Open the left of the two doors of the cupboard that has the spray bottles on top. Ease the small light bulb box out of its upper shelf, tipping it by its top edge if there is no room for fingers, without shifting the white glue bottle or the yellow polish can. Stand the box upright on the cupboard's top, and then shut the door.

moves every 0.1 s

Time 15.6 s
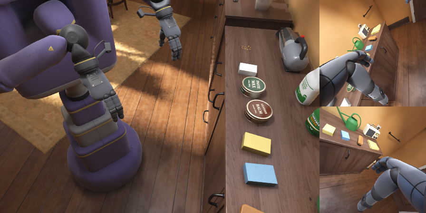C549 R463613350499600501556501417083t517489604i526592607m507592607e380583339 L508614421501600500445501583083t517511604i526408607m507408607e495603509

R498499500 L498499500
R498500500 L498500500
R499505501e501514504 L499504501e501505500
R499511501e502526506 L499510501e502510500
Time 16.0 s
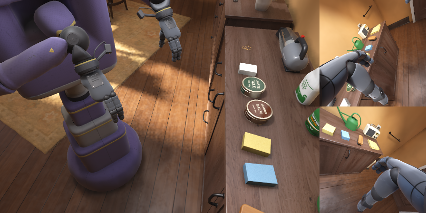C549 R463615350499600501556501417083t517489604i526592607m507592607e380585340 L508616421501600500445500583083t517511604i526408607m507408607e495604509

R499516501e502532506 L500516500e504514500
R499519500e502534505 L500520499e503517499
R498524500e501537505 L500526499501500501500e501522499
R498526500e501537505 L499530499e499524498
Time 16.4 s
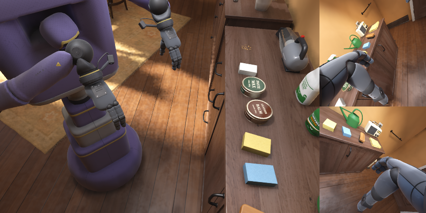C549 R463625350499600501556501417083t517489604i526592607m507592607e381600342 L509627421500600501445499583083t517511604i526408607m507408607e496611509

R498525500e501534504 L499529499501500500500e500523498
R498522501e502531503 L499525499501500500500e501522497
R499520501500500500500e503528503 L500522499501500501500e502521497
R499519501e503527502 L500521499501500501500e502520497
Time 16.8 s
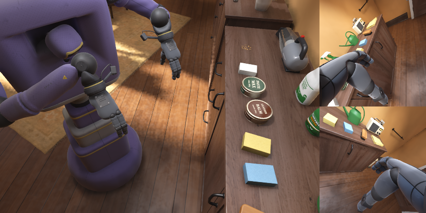C549 R463635350499600501556501417083t517489604i526592607m507592607e382614344 L509639420499600502445497583083t517511604i526408607m507408607e496621509

R499519500e502527502 L499522499e502520497
R498518500e503527501 L499522499501500500500e503520497
R498519500e503528501 L499523499501500501500e503521497
R499520500e503528502 L500523499501500501500e503521496
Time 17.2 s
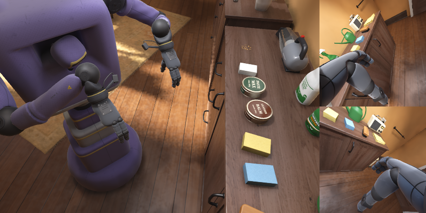C549 R463644350499600501556501417083t517489604i526592607m507592607e383626344 L510649420498600504445496583083t517511604i526408607m507408607e496630508

R499520501e503528502 L500523499502500501500e503521497
R499518501e503527502 L500523499e503520496
R498519500e503528502 L500524499501500500500e502520497
R498520500e503529503 L499524499501500501500e502521497
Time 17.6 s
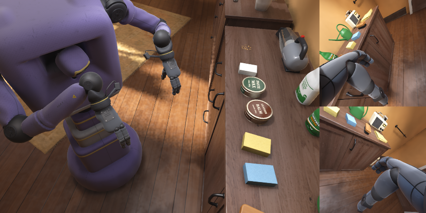C549 R463652350499600501556501417083t517489604i526592607m507592607e384638345 L510659419497600506445493583083t517511604i526408607m507408607e497639507

R498520501e504529503 L499524499502500501500e503521496
R499518501e505529504 L500523499502500501500e503521496
R499517501e505529505 L500522499e504520496
R498514501e506528504 L500518499501500501500e505519496
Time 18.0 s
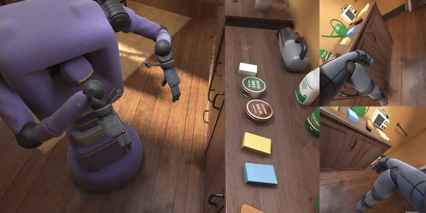C549 R463662350499600501556501417083t517489604i526592607m507592607e386651347 L510671418495600508445490583083t517511604i526408607m507408607e498648506

R498509500e506522505 L499512499e505514496
R499502500e504513507 Le503506497
Re502505506 L499500501
R498499501
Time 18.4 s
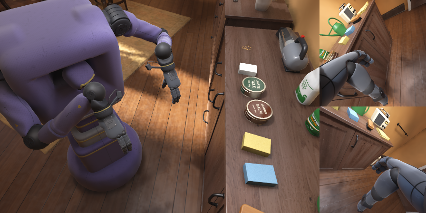C549 R463663350499600501556501417083t517489604i526592607m507592607e387657349 L510673418494599509445490583083t517511604i526408607m507408607e499652505

hold
hold
L506503504500503496500t500497501i500503500m500503500
L513508509500507493500t500489501i500512500m500512500
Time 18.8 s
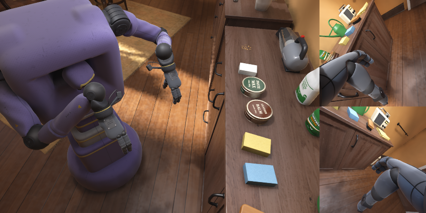C549 R463663350499600501556501417083t517489604i526592607m507592607e387658349 L512673419497600509446491584083t517510604i526409607m507409607e498651506

L518512513499510490500t500489501i500512500m500512500
L522514515499511488500t500487500i500512500m500512500
L524515516499512487500t500489500i500512500m500512500
L524515515499513486500t500495500i500504500m500503500
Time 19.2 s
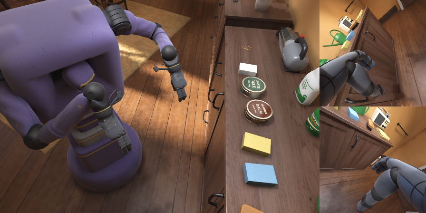C549 R463663350499600501556501417083t517489604i526592607m507592607e387658349 L522680424514599507460499592057t517496606i526423607m507423607e491649515

L523514515499513486500t500489500i500508499m500505500
L522514514499512486500t500495500i500504500m500504500
L521513514499512486500t500489499i500508499
L520513514500512487500t501477496i500517497m500509499
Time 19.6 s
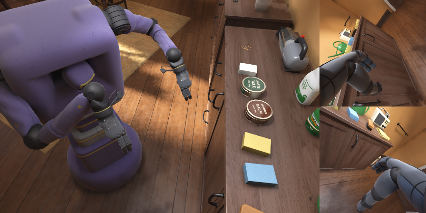C549 R463663350499600501556501417083t517489604i526592607m507592607e387658349 L533686430535594501478507597043t517488606i526430607m507430607e485646521

L519512513500513487500t500494499i500505499m500503499
L519512513499513487500t500507500i500498500m500498500
L518512513499512487500t499514502
L518511513499512486500t500510501
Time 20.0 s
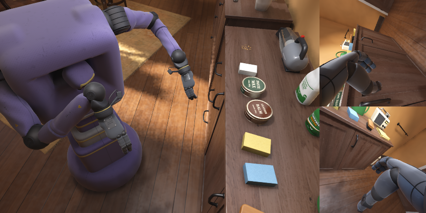C549 R463663350499600501556501417083t517489604i526592607m507592607e387658349 L543692436554584491501510599039t517486605i526431606m507431606e486639525

L517511513499513486500
L516511514499513486500
L515511513499512487500
L514511513499512487500
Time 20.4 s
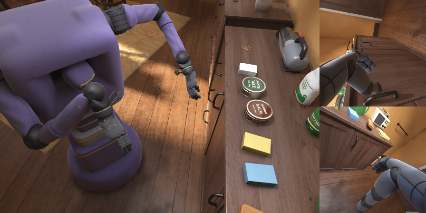C549 R463663350499600501556501417083t517489604i526592607m507592607e387658349 L550697441565573480519510598042t517489605i526431606m507431606e494627525

L514510512499512486500
L513510512499513486500
L511510513499513487500
L509510513500512488500e511502490
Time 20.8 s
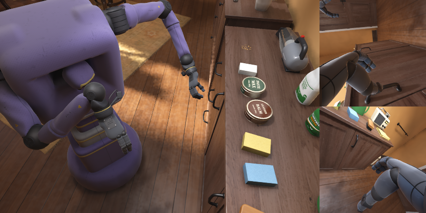C549 R463663350499600501556501417083t517489604i526592607m507592607e387658349 L557703446574557464541504591042t517489605i526431606m507431606e502621520

L508508510500510489500e505508493
L505505507499507492500e504506494
L502501504499504496500
hold
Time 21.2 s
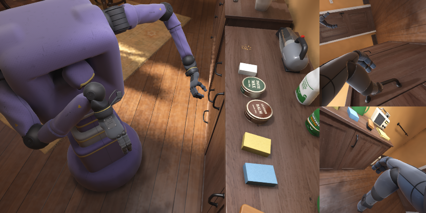C549 R463663350499600501556501417083t517489604i526592607m507592607e387657349 L559705448575550457549501587042t517489605i526431606m507431606e504623518

hold
hold
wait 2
L498497500
hold
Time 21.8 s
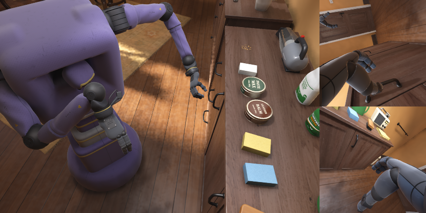C549 R463663350499600501556501417083t517489604i526592607m507592607e387657349 L559705448575550457550501587042t517489605i526431606m507431606e504623518

L498497501
hold
hold
hold
L505500495
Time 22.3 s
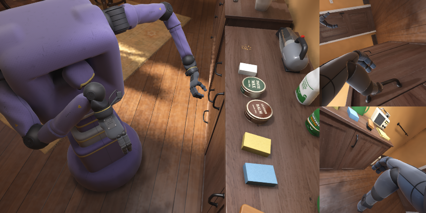C549 R463663350499600501556501417083t517489604i526592607m507592607e387657349 L559704448575550457549501587042t517489605i526431606m507431606e504623518

L512502490
L519503486
L521504485
L523504484e506521484
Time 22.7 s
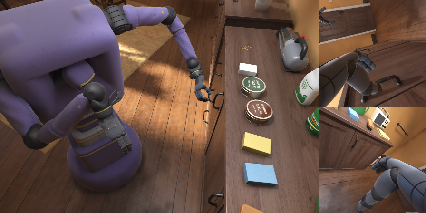C549 R463663350499600501556501417083t517489604i526592607m507592607e387657349 L566707443575550457549501587042t517489605i526431606m507431606e508627512

L523505483t500498500i500501500m500501500e503524484
L520505485t500494500i500505500m500505500e505521482
L516503487e506514483
L509501492i500505500m500505500e503509489
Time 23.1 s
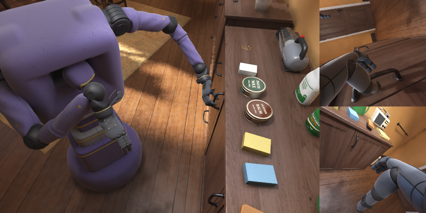C549 R463663350499600501556501417083t517489604i526592607m507592607e387658349 L576709437575550457549501587035t517485605i526434606m507434606e510635505

Lt500496500i500505500m500505500
Li500505500m500505500
Lt500497500i500504500m500504500
L499497500t500497500i500504500m500504500
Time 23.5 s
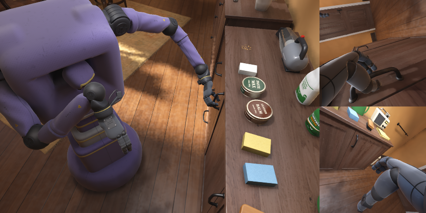C549 R463663350499600501556501417083t517489604i526592607m507592607e387658349 L577710436575550457549501587026t517481605i526440606m507440606e511636504

Lt500496500i500504500m500504500
Li500504500m500504500
Lt500496500i500504500m500504500
Lt500496500i500504500m500504500
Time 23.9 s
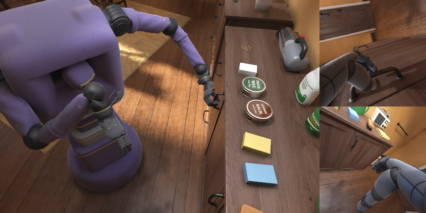C549 R463663350499600501556501417083t517489604i526592607m507592607e387658349 L577709436575550457549501587018t517478606i526444606m507444606e511636504

Lt500496500i500504500m500504500
L491498501501500500500t499496500i500504500m500504500
L480498503501501501500t499496500i500504500m500504500
L468498503t500496499i500502499m500501500
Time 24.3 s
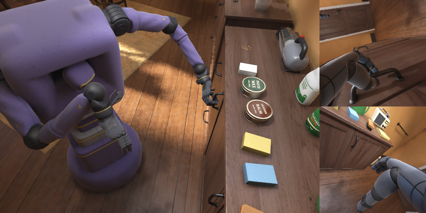C549 R463663350499600501556501417083t517489604i526592607m507592607e387658349 L573709437575551457550500587011t516475606i526449606m507449606e510634506

L459498503501501501500t502485495i500508496m500503498
L451498501501502502500t504472489i500514492m500507497
L448497499t504469485i500517490m500508496
L448497496500501502500t504474486i500514491
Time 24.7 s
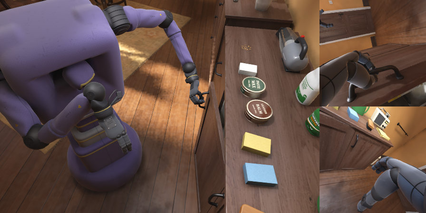C549 R463663350499600501556501417083t517489604i526592607m507592607e387658349 L555710437573553456551500586000t517462602i526456603m507456603e503632516

L450498497501501502500t503483492i500512494m500504499
L451498495501502502500t501491496i500507497m500501500
L452498492501502502500t499511504i500492504m500492504
L452498489501502502500t499513504i500490504m500491504
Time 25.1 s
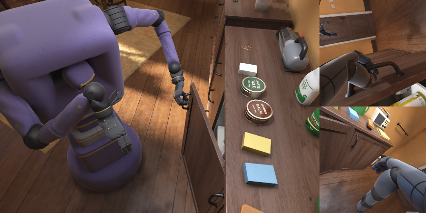C549 R463663350499600501556501417083t517489604i526592607m507592607e387658349 L534709435570556456553500585000t517462602i526455604m507455604e492635523

L452498488501502502500t499517503i500486503m500486503
L455498491501502502500t500518502i500484501m500485501
L460498498501502501500t500514500i500487500m500487500
L469498510500503501500
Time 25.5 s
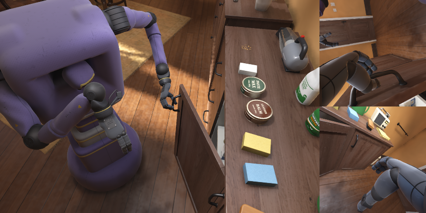C549 R463663350499600501556501417083t517489604i526592607m507592607e387658349 L517709431568558455555500584024t516480605i526440607m507440607e481639527

L477498522500504501500t500504500
L482499529500504500500
L484499532500504500500
L490499530500504500500
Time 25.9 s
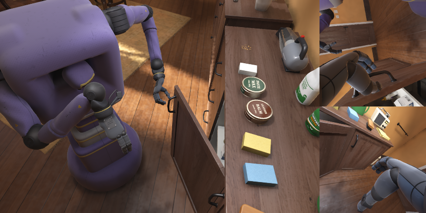C549 R463663350499600501556501417083t517489604i526592607m507592607e387658349 L506709442565559451560500580037t516486605i526434607m507434607e477631532

L499498523500503500500t501499500
L505498519500503500500e495494503
L518499518500504500500e498498501
L534500519500505500500e515494496
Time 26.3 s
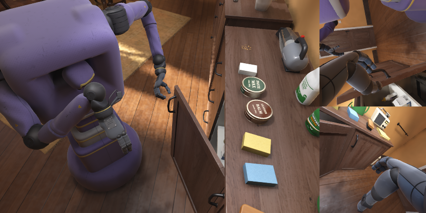C549 R462663350499600501556501417083t517489604i526592607m507592607e387657349 L509709451562559448564500577036t517485605i526434607m507434607e476626534

L547499518500506500500e530492490
L551499517500506499500e528498488
L547498510500505499500e521506488
L541498501500504500500e520510486
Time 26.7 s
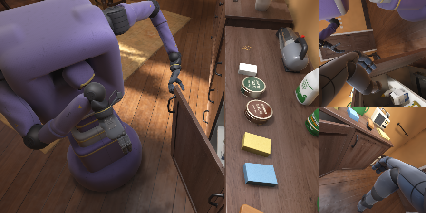C549 R463663350499600501556501417083t517489604i526592607m507592607e387658349 L530709458557558442571500570036t517485605i526434607m507434607e487625530

L533499484e525509482
L525499468500501500500
L515498459
L506498457501501499500
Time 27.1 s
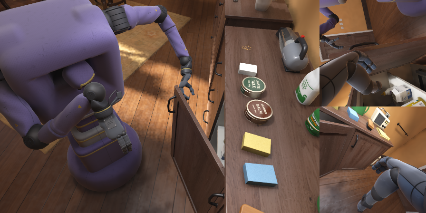C549 R463663350499600501556501417083t517489604i526592607m507592607e387658349 L541709448555559441573501569036t517485605i526434607m507434607e498629521

L492498460
L480498465500502500500
L468498470500502500500
L458498472500503500500
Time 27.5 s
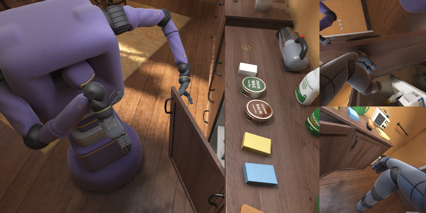C549 R463663350499600501556501417083t517489604i526592607m507592607e387658349 L535709430554559440574500567035t517485605i526434607m507434607e502631517

L455498474499503500500
L456498474499503500500
L457498473500504500500
L457498471500504500500
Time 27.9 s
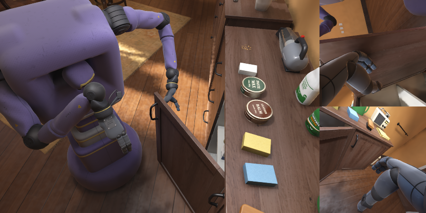C549 R462663350499600501556501417083t517489604i526592607m507592607e387658349 L516709418551559437577500563035t517485605i526434607m507434607e501636516

L459498469500504500500
L460498467500504500500
L463498466500504500500
L464498465500504500500
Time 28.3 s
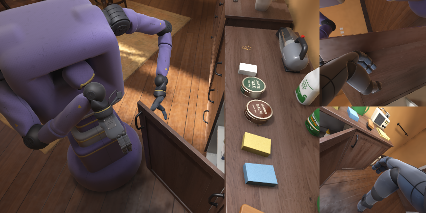C549 R463663350499600501556501417083t517489604i526592607m507592607e387658349 L501709406548559435580500560035t517485605i526434607m507434607e504643508

L467498463500505500500
L468498462500505500500
L472499463500504500500e505521464
L475499465500504501500
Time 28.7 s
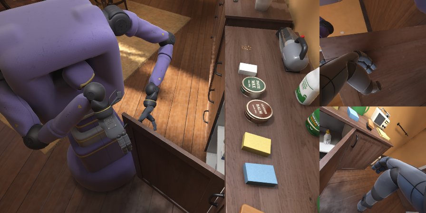C549 R463663350499600501556501417083t517489604i526592607m507592607e387657349 L486709388544558432584500554035t517485605i526434607m507434607e507652493

L480499467500504500500
L484498469500503500500
L485498470500503500500
L486499470500503500500
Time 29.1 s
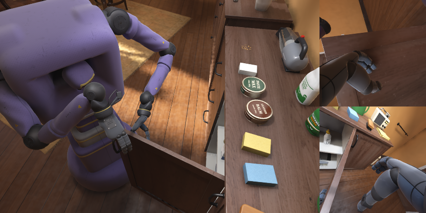C549 R463663350499600501556501417083t517489604i526592607m507592607e387657349 L479709374541558430587500550035t517485605i526434607m507434607e508657479

L488499475500503500500
L491498483
L495498492
L497498497
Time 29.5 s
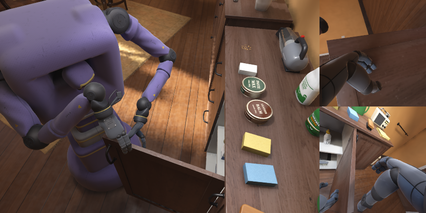C549 R463663350499600501556501417083t517489604i526592607m507592607e387657349 L475709366539559429588500548035t517485605i526434607m507434607e508659470

L499499500
hold
hold
hold
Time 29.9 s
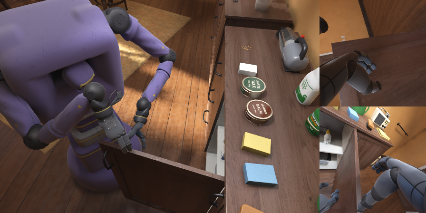C549 R463663350499600501556501417083t517489604i526592607m507592607e387657349 L475709365539559429588500548035t517485605i526434607m507434607e508660470

hold
L499500501
hold
hold
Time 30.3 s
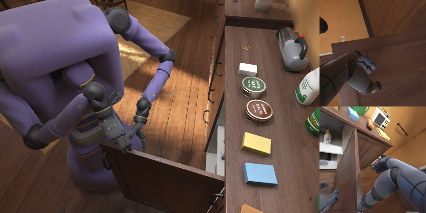C549 R463663350499600501556501417083t517489604i526592607m507592607e387657349 L475710366539559429588500548035t517485605i526434607m507434607e508660470

R491499494e492498490 L505496499499496502500
R481499487e482496479 L512493498498491505500
R473498481e473493471 L517491498498487507500
R468498478e467490468 L520490497498485508500t500506500i500495499m500495499
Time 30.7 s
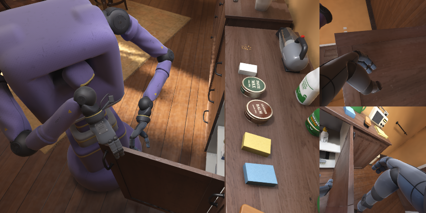C549 R456663345499600501556501417083t517489604i526592607m507592607e380656342 L480708365543560432582507557035t517485605i526434607m507434607e506662473

R466499476e462487468 L522490497497484508500t500518500i500483499m500483499
R466499475e461490474 L523491498497483508500t500525499i500475500m500477500
R466499475e462495482 L524491499497483508500
R466499476e462499487 L524491500497483508500t500512498m500488500
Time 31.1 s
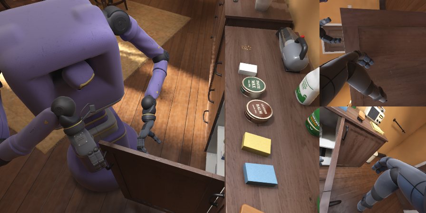C549 R440663333499600501556501417083t517489604i526592607m507592607e364652331 L492704364551564442561520577082t517509605i526411607m507411607e500666478

R466499476 L524492501497483509500
R466499476 L524492502497483509500
R466499476 L525493503497483508500
R466499476 L525494504497483508500
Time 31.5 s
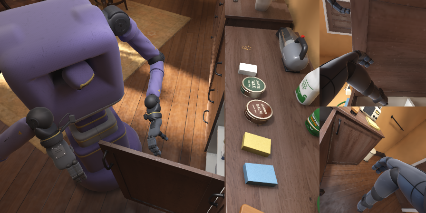C549 R427663324499600501556501417083t517489604i526592607m507592607e347651328 L502701365555568452540530587083t517511604i526408607m507408607e493670480

R466498475 L526494505497483508500
R466499475 L526494505497484508500
R467499476 L526495506497484508500
R467499476 L525496507497483508500
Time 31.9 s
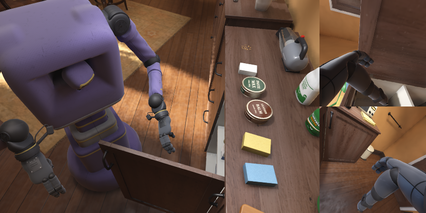C549 R413663313499600501556501417083t517489604i526592607m507592607e330648327 L513700368556573462513537592083t517511604i526408607m507408607e487674480

R466499476e461484503 L525496508497483508500
R467499477e465487506 L525496509497483509500
R473498481e474492506 L525497510497483509500
R481499487 L524499510498484508500
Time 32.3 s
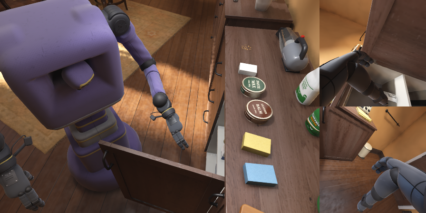C549 R400663303499600501556501417083t517489604i526592607m507592607e315643330 L524699372554580473484541590083t517511604i526408607m507408607e482677478

R490499493 L524499511498484508500
L524498512497483508500
L523499512497483508500
L522499512497483509500
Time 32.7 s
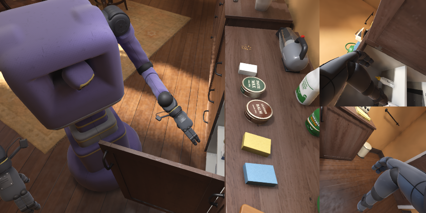C549 R397663301499600501556501417083t517489604i526592607m507592607e312642330 L536700378548586484455540580083t517511604i526408607m507408607e478679473

L522499513497483509500
L521500513497484508500
L520501513497484508500
L520501514497483508500
